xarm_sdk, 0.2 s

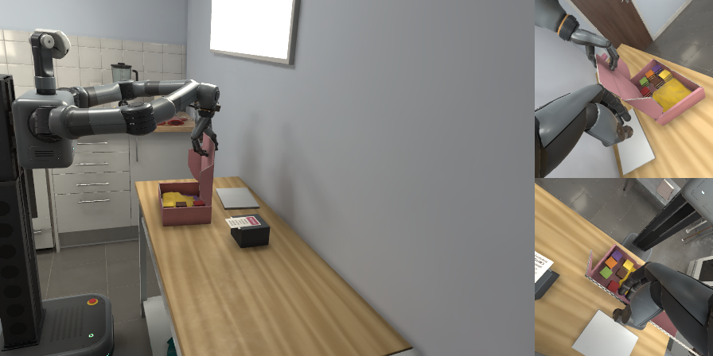R 625 -153 1078, 52 -3 -86, -85 5 -52, 27, tips 17 25 123, 25 68 125, 6 70 124, -14 68 121. L 648 90 1066, 10 -1 -99, 5 100 0, 8, tips 17 -34 123, 25 -59 125, 6 -59 124, -14 -60 121. Base. Camera 254 -1598 1478, 38 87 -32, 92 -37 9
right.set_servo_cartesian([624.8, -153.4, 1077.6, -148.9, 0.0, -93.2])
right.set_gripper_position(242)
right.move_thumb(17.0, 25.3, 123.1)
right.move_index(25.5, 68.4, 124.6)
right.move_middle(5.6, 69.8, 124.4)
right.move_ring(-14.5, 68.0, 121.1)
left.set_servo_cartesian([648.1, 89.5, 1065.8, -179.7, 6.0, 177.3])
left.set_gripper_position(74)
left.move_thumb(16.9, -34.2, 123.4)
left.move_index(24.6, -58.9, 124.7)
left.move_middle(5.6, -59.2, 124.4)
left.move_ring(-13.7, -59.6, 120.7)
base.move(0.0, 0.0, 0.0)

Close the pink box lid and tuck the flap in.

right.set_servo_cartesian([614.7, -152.1, 1076.5, -147.8, 0.2, -93.2])
right.set_gripper_position(178)
right.move_thumb(17.0, 28.3, 123.1)
right.move_index(25.5, 63.4, 124.6)
right.move_middle(5.6, 64.8, 124.4)
right.move_ring(-14.5, 63.0, 121.1)
left.set_servo_cartesian([648.2, 89.6, 1065.7, -179.7, 6.0, 177.3])
left.set_gripper_position(75)
left.move_thumb(17.0, -34.1, 123.4)
left.move_index(24.7, -58.9, 124.7)
left.move_middle(5.6, -58.7, 124.4)
left.move_ring(-13.9, -59.6, 120.7)
base.move(-0.2, 0.0, 0.0)
